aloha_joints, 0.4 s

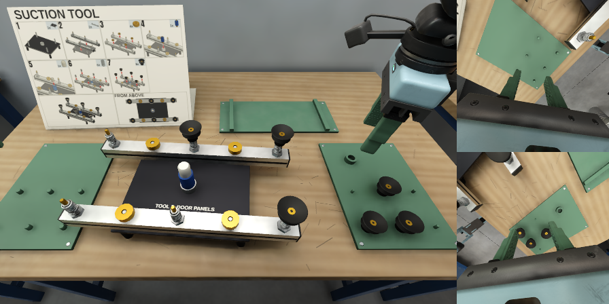R joints 131 51 -82 112 -76 102 -1, 456 -240 1031, 0 1 -100, 90 -44 0, 61. L joints 121 74 -72 116 100 -108 -25, 418 389 1017, 0 0 -100, -93 -37 0, 46. Torso joints 382. Base. Head 0 50. Camera 200 0 1281, 65 0 -76, 0 -100 0
[2.104, 1.300, -1.249, 2.022, 1.738, -1.883, -0.439, 0.42, 2.278, 0.898, -1.433, 1.962, -1.335, 1.786, -0.015, 0.55, 0.382, 0.000, 0.000, 0.000, -0.001, 0.869]

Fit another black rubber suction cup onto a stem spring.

[2.104, 1.299, -1.249, 2.021, 1.737, -1.884, -0.439, 0.42, 2.238, 1.139, -1.403, 1.997, -1.371, 1.826, -0.224, 0.55, 0.382, 0.000, 0.000, 0.000, -0.001, 0.870]
